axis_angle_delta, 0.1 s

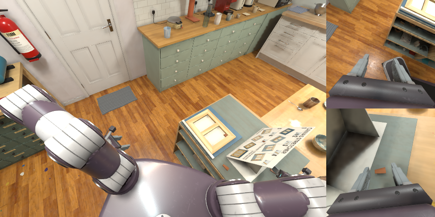R 326 -646 68, 61 -22 -76, -33 -94 1, 60. L 234 305 213, 50 -28 -82, -50 -87 -1, 66. Base. Camera 12 16 933, 57 14 -81, 23 -97 0

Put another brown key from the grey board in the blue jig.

right position: 0.7 0.3 -2.0; rotation: 0.29 -0.43 -0.86 0.6; gripper: 4.8
left position: 0.0 0.0 0.0; rotation: -0.58 0.82 -0.03 0.1
base: 0.0 0.0 0.0
